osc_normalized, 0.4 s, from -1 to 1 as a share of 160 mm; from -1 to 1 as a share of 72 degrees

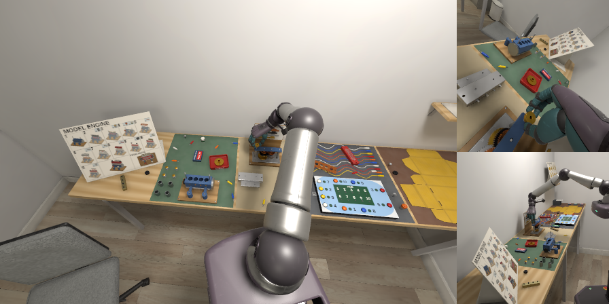R 615 -188 127, 0 0 -100, 10 99 0, 15, tips 15 31 124, 24 62 125, 6 61 125, -10 43 56, -22 42 51. Base. Camera 17 133 880, 61 -16 -78, -25 -97 0

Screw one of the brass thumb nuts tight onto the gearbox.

[-0.001, -0.002, -0.042, 0.000, 0.000, 0.000, 0.99, 0.000, 0.000, 0.000, 0.000, 0.000, 0.000, 0.000, 0.000, 0.000, 0.000, 0.000, 0.000, 0.000, 0.000, 0.000, 0.000, 0.000, 0.000]
